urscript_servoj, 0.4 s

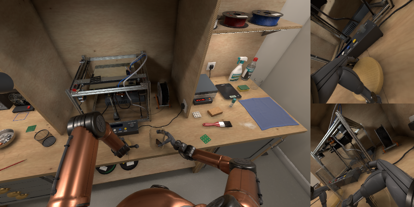R joints 66 103 43 79 47 37 -84, 499 -107 89, 14 99 -5, 99 -13 2, 81, tips 15 -19 99, 19 86 105, 5 85 106, -10 85 103. L joints -2 81 -8 97 31 -41 -19, 511 128 12, 2 1 -100, -96 -27 -2, 81, tips 13 17 100, 17 -93 102, 3 -90 105, -10 -87 102. Torso joints 231. Camera 59 -13 871, 69 -11 -72, -16 -99 0
servoj([1.1603, 1.8064, 0.7460, 1.3798, 0.8211, 0.6436, -1.4671]) # right
rq_move(0) # right
set_thumb([0.015, -0.019, 0.099]) # right
set_index([0.019, 0.086, 0.105]) # right
set_middle([0.005, 0.085, 0.106]) # right
set_ring([-0.010, 0.085, 0.103]) # right
servoj([-0.0425, 1.4110, -0.1458, 1.6916, 0.5461, -0.7082, -0.3277]) # left
rq_move(0) # left
set_thumb([0.013, 0.017, 0.100]) # left
set_index([0.017, -0.093, 0.102]) # left
set_middle([0.003, -0.090, 0.105]) # left
set_ring([-0.010, -0.087, 0.102]) # left
set_torso([0.231])

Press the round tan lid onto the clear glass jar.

servoj([1.1606, 1.8107, 0.7437, 1.3736, 0.8186, 0.6474, -1.4690]) # right
rq_move(10) # right
set_thumb([0.008, 0.005, 0.104]) # right
set_index([0.017, 0.064, 0.108]) # right
set_middle([0.006, 0.070, 0.106]) # right
set_ring([-0.010, 0.078, 0.105]) # right
servoj([-0.0798, 1.3155, -0.1451, 1.7819, 0.5410, -0.6909, -0.3431]) # left
rq_move(2) # left
set_thumb([0.011, 0.009, 0.101]) # left
set_index([0.018, -0.082, 0.105]) # left
set_middle([0.004, -0.082, 0.106]) # left
set_ring([-0.010, -0.086, 0.102]) # left
